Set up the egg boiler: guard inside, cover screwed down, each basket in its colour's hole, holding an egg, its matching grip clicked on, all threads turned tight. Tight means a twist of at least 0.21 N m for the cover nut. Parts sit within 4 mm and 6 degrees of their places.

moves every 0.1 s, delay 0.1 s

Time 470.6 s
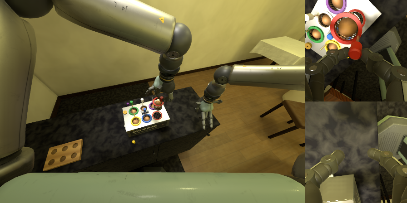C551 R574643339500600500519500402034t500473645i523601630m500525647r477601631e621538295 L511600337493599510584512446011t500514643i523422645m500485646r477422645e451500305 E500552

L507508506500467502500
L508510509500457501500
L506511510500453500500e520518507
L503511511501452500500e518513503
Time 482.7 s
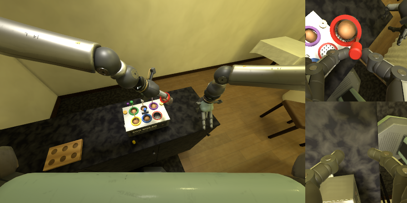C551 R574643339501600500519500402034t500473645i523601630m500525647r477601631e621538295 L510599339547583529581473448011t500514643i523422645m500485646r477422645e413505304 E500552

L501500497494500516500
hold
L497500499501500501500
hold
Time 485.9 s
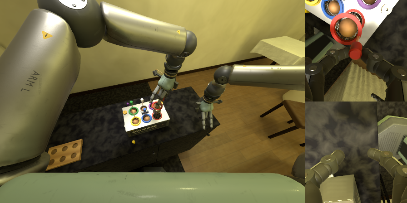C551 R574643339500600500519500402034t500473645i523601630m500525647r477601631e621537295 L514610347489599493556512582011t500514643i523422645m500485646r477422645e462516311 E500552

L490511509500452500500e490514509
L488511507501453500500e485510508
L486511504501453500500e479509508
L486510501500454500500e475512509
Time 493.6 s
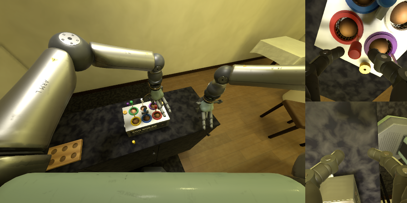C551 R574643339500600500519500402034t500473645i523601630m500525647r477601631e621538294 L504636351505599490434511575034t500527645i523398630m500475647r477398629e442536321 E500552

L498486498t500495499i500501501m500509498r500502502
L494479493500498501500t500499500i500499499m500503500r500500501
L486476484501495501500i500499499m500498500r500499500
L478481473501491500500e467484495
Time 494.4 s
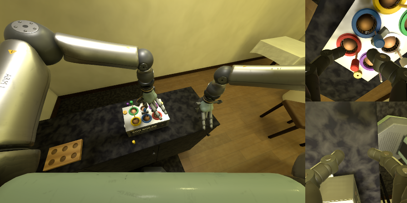C551 R574643339500600500519500402034t500473645i523601630m500525647r477601631e621538295 L491627334506600494418508557031t500525645i523399630m500476646r477397629e419530317 E500552

L468510460501482501500
L468511461501482501500e468505489
L468515461501482502500
L470522464500482502500
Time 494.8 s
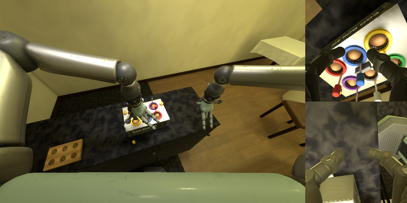C551 R574643339500600500519500402034t500473645i523601630m500525647r477601631e621538295 L477631318505600497406506533031t500525645i523399630m500476646r477397629e404534312 E500552

L475530469500482502500
L482538477500483502500
L489546486500482502500e500529504
L495546494501482502500
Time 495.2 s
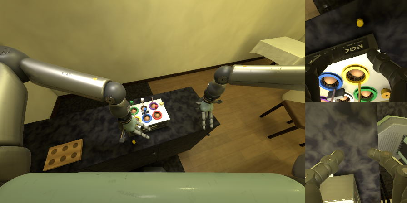C551 R575643339500600500519500402034t500473645i523601630m500525647r477601631e622538295 L468646306503600499400503506031t500525645i523399630m500476646r477397629e401545313 E500552

L499542497501483502500
L500534498501485501500
L500525498501489501500
L499515498500494500500
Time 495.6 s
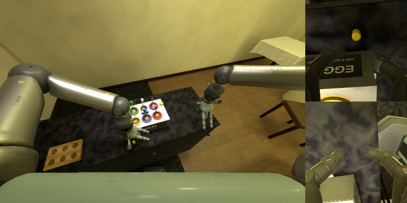C551 R574643339500600500519500402034t500473645i523601630m500525647r477601631e621538295 L467663305500600500402500481031t500525645i523399630m500476646r477397629e404557314 E500552

L499506499500498500500
hold
hold
hold
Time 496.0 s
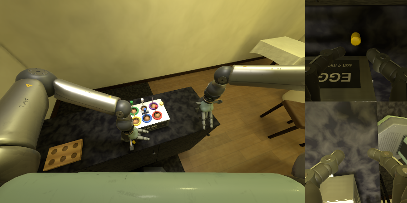C551 R574643339500600500519500402034t500473645i523601630m500525647r477601631e621538295 L467665305500600500403500478031t500525645i523399630m500476646r477397629e404558314 E500552

hold
L500501499
L501501500
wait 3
L499513498500499500500
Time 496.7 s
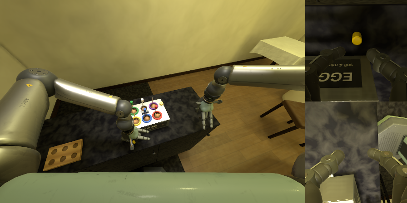C551 R574643339500600500519500402034t500473645i523601630m500525647r477601631e621538295 L467665305500600500403500478031t500525645i523399630m500476646r477397629e404558314 E500552

L498525498t500499500m500501500e501513500
L498527498t500496500m500504500e501513500
L498523499e501512499
L499513499t500496500m500504500e500507499
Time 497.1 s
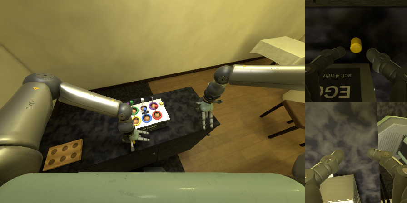C551 R574643339500600500519500402034t500473645i523601630m500525647r477601631e621537295 L467674305500600500403499477028t500523645i523399630m500478646r477397629e405565314 E500552

L500505499t500496500m500504500e498501500
L500501499t500496500m500504500e499499500
Lt500496500m500504500e498498500
Lt500496500m500504500
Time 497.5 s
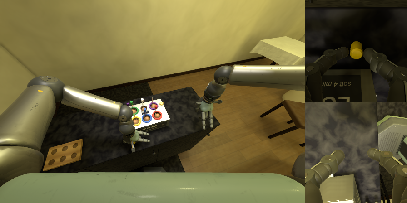C551 R574643339500600500519500402034t500473645i523601630m500525647r477601631e621538295 L467676305499600500403499477019t500519644i523399630m500482646r477397629e405566314 E500552

Lt500496500m500504500
Lt500499500i500499499m500503499
Lt500494498i500501501m500511496r500504503
Lt500490495i500504504m500517492r500506505
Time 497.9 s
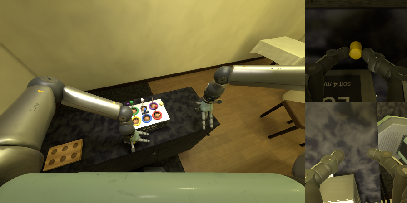C551 R574643339500600500519500402034t500473645i523601630m500525647r477601631e621538295 L467677305500600500403500477016t500517645i523399631m500484647r477397629e405566314 E500552

Lt500488495i500507506m500518492r500506505
L499500499t500488495i500508506m500518492r500506505
L499492499500504499500r500506505
L500483499500508499500i500506504r500507505
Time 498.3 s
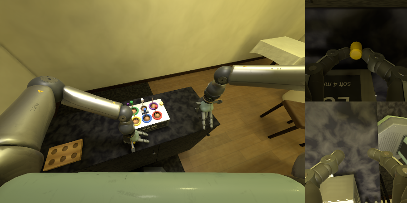C551 R574643339500600500519500402034t500473645i523601630m500525647r477601631e621538295 L467676305500600500403500478013t500516644i523407637m500485646r477405635e405565314 E500552

L499473499500516500500i500506504r500507504
L499465499500524500500i500507504r500506504e499466503
L500458502500527500500r500506504
L500455505500528500500i500504502r500507504
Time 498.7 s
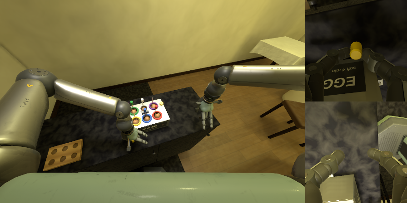C551 R575643339500600500519500402034t500473645i523601630m500525647r477601631e622538295 L467662305500600500400501506013t500516644i523414641m500485646r477412640e404552314 E500552

L501456513500528500500i500504502r500503502
L501460521500528501500
L502465529500528500500i500504502r500501500
L503471534500527500500r500500499e503473496
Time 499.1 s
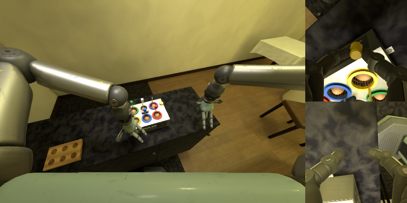C551 R574643339500600500519500402034t500473645i523601630m500525647r477601631e622538295 L467642313500600500412500548013t500516644i523418643m500485646r477416643e402537312 E500552

L504476539500527500500e508475498
L505480540500528500500i500502501r500503501
L504483537500528500500r500505502
L503485532500527500500
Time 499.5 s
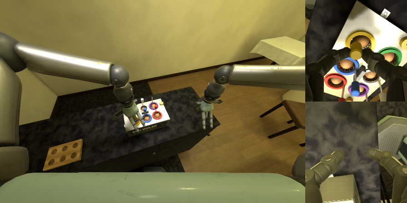C551 R574643339500600500519500402034t500473645i523601630m500525647r477601631e621538295 L469632330500600500439500580013t500516644i523421645m500485646r477418643e406529312 E500552

L502490522501522500500
L501493514501516500500
L500497507500508500500
hold
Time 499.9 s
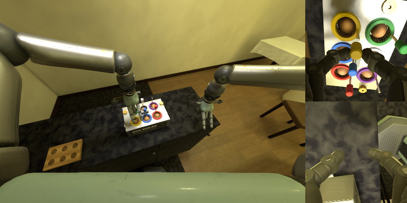C551 R574643339500600500519500402034t500473645i523601630m500525647r477601631e621538294 L470627339500600500464500593013t500516644i523421645m500485646r477422645e408526312 E500552

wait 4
L499501498
hold
hold
hold
L497507498499501500500
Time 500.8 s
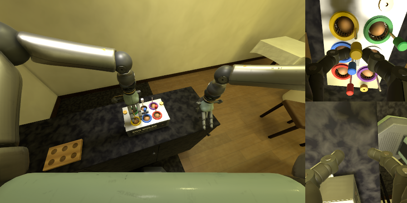C551 R574643339500600500519500402034t500473645i523601630m500525647r477601631e622538294 L470627339500600500466500594013t500516644i523421645m500485646r477422645e409526312 E500552

L495512497498501501500
L496513497
L498511498
L499509499
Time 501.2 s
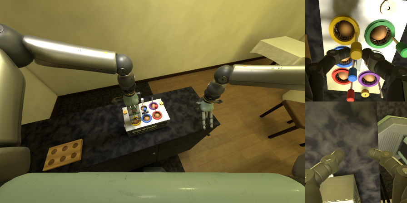C551 R574643339500600500519500402034t500473645i523601630m500525647r477601631e621538294 L469632339499600498467502594013t500516644i523421645m500485646r477422645e409529313 E500552

L499508499
hold
hold
hold
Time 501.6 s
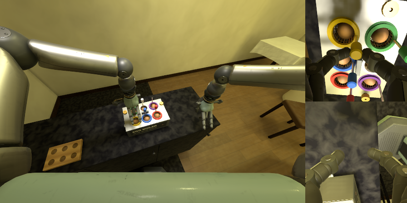C551 R574643339500600500519500402034t500473645i523601630m500525647r477601631e622538294 L469634339499600498466502594013t500516644i523421645m500485646r477422645e409530314 E500552

hold
L499504499t500484494i500500499m500523490r500499500
L499507499t500474487i500498499m500537478r500497499
L499508500t500468480i500498499m500545467r500499500
L499509500i500499500m500546467
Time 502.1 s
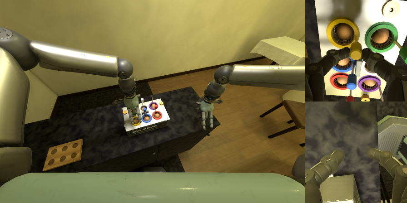C551 R574643339500600500519500402034t500473645i523601630m500525647r477601631e621538295 L469635339499600498466502594012t500515644i523420644m500485646r477420644e409531314 E500552

L499512499t500470481i500502501m500546466r500502501
L498514499t500471483m500547467e502504502
L498516500499500500500t500471483e504505503
L498517500
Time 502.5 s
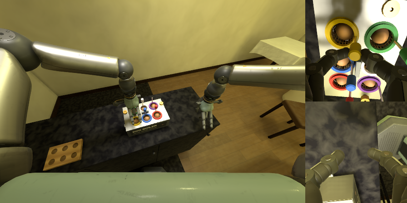C551 R574643340500600500519500402034t500473645i523601630m500525647r477601631e621538296 L469637340499600498466501594011t500513642i523421645m500485645r477421645e410532315 E500552

L498518499
L498516498
L498509497
L498503497
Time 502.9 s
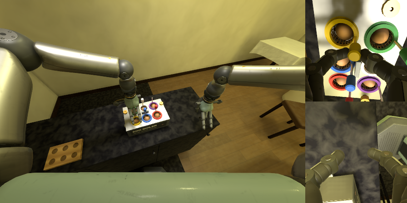C551 R574644340500600500519500402034t500473645i523601630m500525647r477601631e621538296 L469637341499600498466502594011t500513642i523421645m500484645r477421645e410532316 E500552

L499502497
L499502497
hold
hold
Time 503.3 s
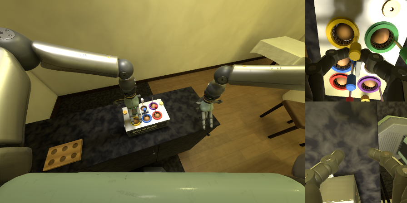C551 R574643339500600500519500402034t500473645i523601630m500525647r477601631e621538295 L469636339499600497466502594011t500514642i523421645m500485645r477421645e410531314 E500552

hold
L499502498
hold
L499500498499499499500
L499498499497499499500
L499496500496499499500
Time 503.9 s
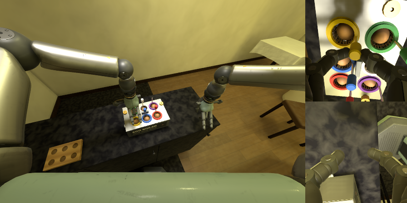C551 R574643339500600500519500402034t500473645i523601630m500525647r477601631e621538295 L469636339500600496465504594011t500514643i523421645m500485645r477421645e409531314 E500552

L500494501496499499500
L500489500496499499500
L499485499
L499484499
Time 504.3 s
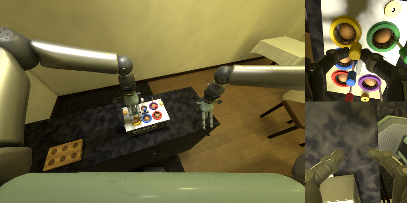C551 R574643339500600500519500402034t500473645i523601630m500525647r477601631e621538294 L469632339501599490464510593011t500514643i523421645m500485646r477421645e409529313 E500552

L499486499
L499492499
L499498499
hold
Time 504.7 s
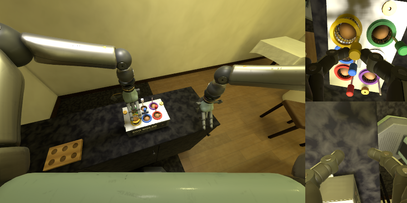C551 R574643339500600500519500402034t500473645i523601630m500525647r477601631e621538295 L469627339501599490464510593011t500514643i523421645m500485646r477421645e409527313 E500552

hold
L499498498499500499500
L499496498
L499495499499499499500
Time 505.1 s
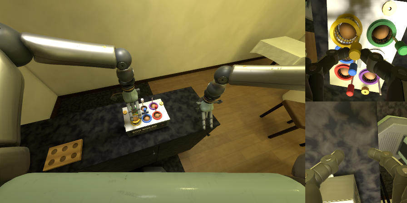C551 R574643339500600500519500402034t500473645i523601630m500525647r477601631e621538294 L469626339502599489465511593011t500514643i523421645m500485646r477421645e408527312 E500552

L499495499
L499496499
L499496498
hold
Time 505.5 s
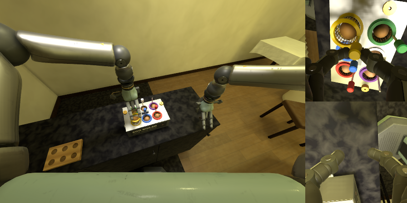C551 R574643339500600500519500402034t500473645i523601630m500525647r477601631e622538295 L469624339502599488464512592011t500514643i523421645m500485646r477421645e408526312 E500552

hold
L499500499i500501500m500547465r500501500
hold
hold
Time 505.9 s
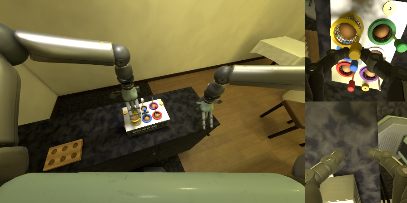C551 R574643339500600500519500402034t500473645i523601630m500525647r477601631e622538295 L469623339502599488464512592011t500514643i523422645m500485646r477422645e408526312 E500552

L497496498500492500500e496496497
L494492497500482500500e490496494
L491488494500468500500e481499491
L489486491500457500500e475498487
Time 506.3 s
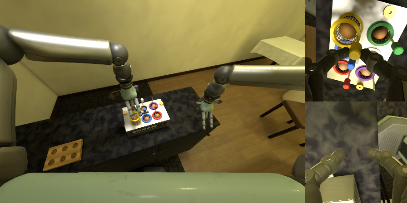C551 R574643339500600500519500402034t500473645i523601630m500525647r477601631e621537294 L467621339505599489446512583011t500514643i523423645m500485646r477422645e403525309 E500552

L489485489500452500500e477491484
L491484487500449500500e479493484
L495484486500450500500e481497486
L497484486500450500500e485498488
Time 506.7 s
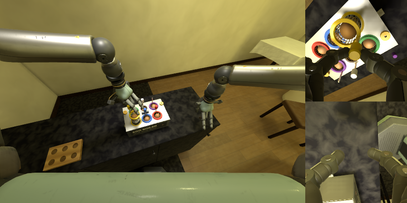C551 R575643339500600500519500402034t500473645i523601630m500525647r477601631e622538295 L464614334511599495404512525011t500514643i523423645m500485646r477422645e393523302 E500552

L499485486500451501500e493487489
L502485485499450501500e497482490
L505484486500449500500e502487494
L507485487500450500500e508481495
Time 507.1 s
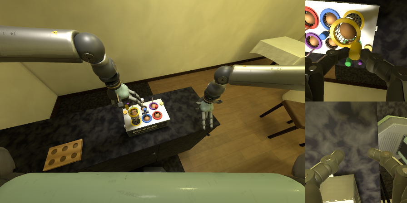C551 R575643339500600500519500402034t500473645i523601630m500525647r477601631e622538295 L464606329511599504413511453011t500514643i523423645m500485646r477422645e391518298 E500552

L509485489500450500500e515478498
L509486492500453498500e511485499
L506493500500471487500e480511490
L501501508501489476500e450538478
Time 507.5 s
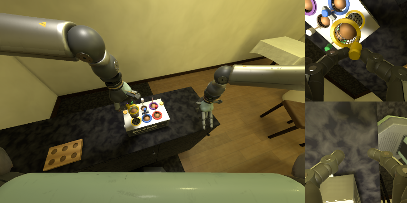C551 R574643339500600500519500402034t500473645i523601630m500525647r477601631e621538295 L468600326510599511464514408011t500514643i523423645m500485646r477422645e389514295 E500552

L496506511503499471500e440550467
L496506512504500469500e446550460
L500505511504500469500e458545459
L503505511504500470500
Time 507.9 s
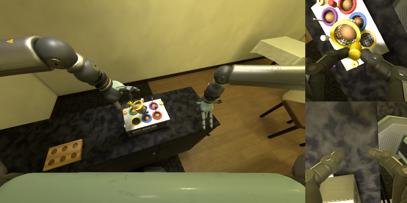C551 R575643339501600500520500402034t500473645i523601630m500525647r477601631e622538295 L470602331549586516477530407011t500514643i523422645m500485646r477422645e368535279 E500552

L504504512504500470500
L504504513505500470500
L503505513505500470500
L502505512504500470500
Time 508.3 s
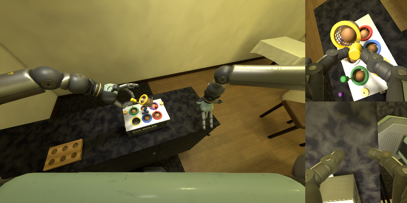C551 R575643339500600500519500402034t500473645i523601630m500525647r477601631e622538295 L471603337581555521494543410011t500514643i523422645m500485646r477422645e360550267 E500552

L502504509504500470500
L502504504504499473500
L502502501503499483500
hold
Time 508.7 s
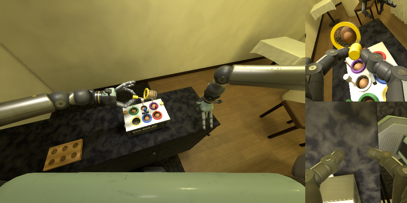C551 R575643339501600500519500402034t500473645i523601630m500525647r477601631e622538295 L472604341596518523512546412011t500514643i523422645m500485646r477422645e360559266 E500552

hold
hold
hold
hold
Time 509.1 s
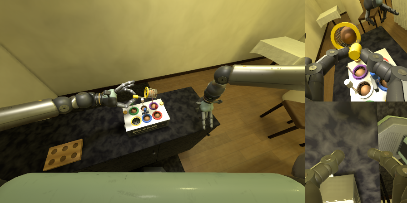C551 R575643339500600500519500402034t500473645i523601630m500525647r477601631e622538295 L472604341596516523514547413011t500514643i523422645m500485646r477422645e360559266 E500552

hold
hold
L501500499
hold
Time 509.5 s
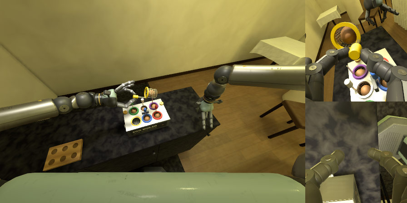C551 R575643339501600500519500402034t500473645i523601630m500525647r477601631e622538295 L472604341596516523514547413011t500514643i523422645m500485646r477422645e360559266 E500552

hold
hold
L501501499501500495500
L501501499502500490500e504508507
L501502499502500489500
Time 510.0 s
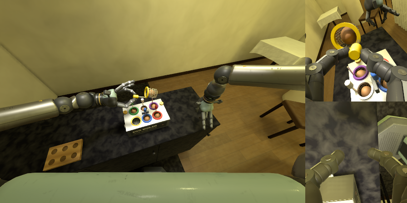C551 R575643339500600500519500402034t500473645i523601630m500525647r477601631e622538295 L472604341597511524516547413011t500514643i523422645m500485646r477422645e360561267 E500552

L502502499501500490500
L502501499501500490500
L502501498502500490500
L501501499502500490500
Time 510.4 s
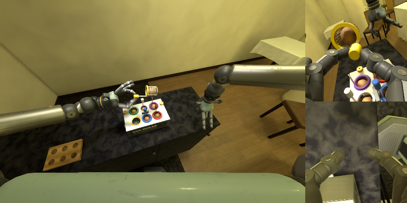C551 R575643339501600500519500402034t500473645i523601630m500525647r477601631e622538295 L473604341597496523523546414011t500514643i523422645m500485646r477422645e362566270 E500552

L501501499505500492500
L501505503522499499500e508507513
L499509507541497507500e508500516
L498509510550497510500
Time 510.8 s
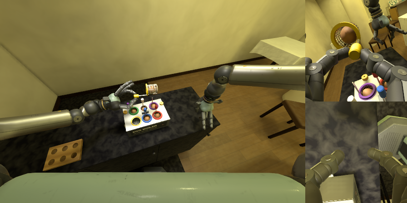C551 R575643339500600500519500402034t500473645i523601630m500525647r477601631e622538295 L473605342597486521525564428011t500514643i523422645m500485646r477422645e365569275 E500552

L498507512551498510500
L498504513552499510500
L498500513551500509500e511492520
L498498512551500507500e512492520
